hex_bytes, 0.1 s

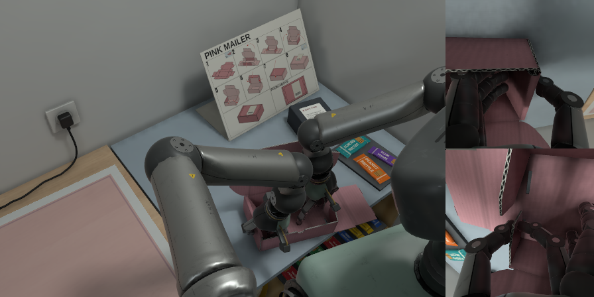R 280 1023 729, 22 96 15, -87 26 -41, 0, tips 0 -12 145, 23 85 141, 0 3 144, -23 79 144. L 104 1017 631, -19 96 22, -96 -12 -27, 28, tips 0 23 144, 23 -23 146, 0 -23 146, -23 -24 146. Base. Camera 1059, 0 74 67, 100 0 0

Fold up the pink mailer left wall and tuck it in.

800800800800800800FFF8008008008008008008008008008008008007FC8097FD8128057FCD318007F27FA8008127FF800800800800800800800800800
